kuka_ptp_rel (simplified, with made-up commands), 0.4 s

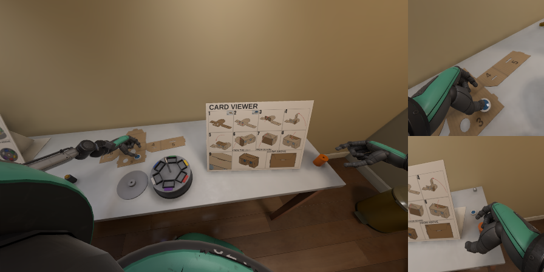R joints 27 44 1 61 90 -72 -13, 540 -408 144, -2 71 -71, 100 1 -2, 42, tips 15 7 124, 15 86 126, 6 44 74, -10 41 66, -21 40 60. L joints -32 69 7 89 115 -18 -23, 413 481 32, 19 -35 -92, -97 -19 -13, 23, tips 15 -21 124, 15 -73 125, 7 -43 74, -10 -40 66, -21 -39 59. Torso joints 315. Base. Camera 104 23 591, 65 20 -73, 28 -96 -2

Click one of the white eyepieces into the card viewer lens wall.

R: PTP_REL {A1 0.75, A2 -0.25, A3 -0.59, A4 -0.46, A5 -0.44, A6 0.09, A7 0.18}
R: GRIP(42.4)
L: PTP_REL {A1 7.10, A2 -3.36, A3 -5.38, A4 -4.03, A5 -0.87, A6 -1.70, A7 -2.77}
L: GRIP(22.5)
SET_base({forward -0.1, left 0.1, turn_left 0.05})
